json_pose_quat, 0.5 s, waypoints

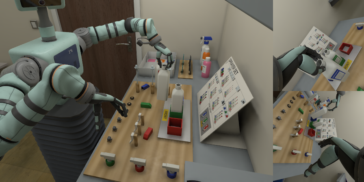R 429 -321 271, 28 -20 -94, 57 82 0, 81, tips 13 -10 103, 20 89 104, 6 90 105. L 547 95 283, 0 -1 -100, -97 26 0, 19, tips 13 -24 104, 21 -55 106, 5 -56 105. Base. Camera 635 -724 647, -24 82 -52, 97 24 -5
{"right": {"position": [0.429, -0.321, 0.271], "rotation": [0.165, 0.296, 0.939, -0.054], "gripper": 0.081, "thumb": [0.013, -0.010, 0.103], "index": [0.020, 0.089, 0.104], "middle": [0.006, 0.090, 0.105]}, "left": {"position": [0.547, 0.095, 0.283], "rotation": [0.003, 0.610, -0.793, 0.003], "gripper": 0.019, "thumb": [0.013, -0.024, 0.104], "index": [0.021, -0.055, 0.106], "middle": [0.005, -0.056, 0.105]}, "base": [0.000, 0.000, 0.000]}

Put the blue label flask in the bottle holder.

{"right": {"position": [0.430, -0.322, 0.271]}, "left": {"position": [0.624, 0.157, 0.271], "rotation": [-0.001, 0.641, -0.768, 0.001], "gripper": 0.004, "thumb": [0.015, -0.044, 0.097], "index": [0.019, -0.044, 0.102], "middle": [0.005, -0.048, 0.102]}}
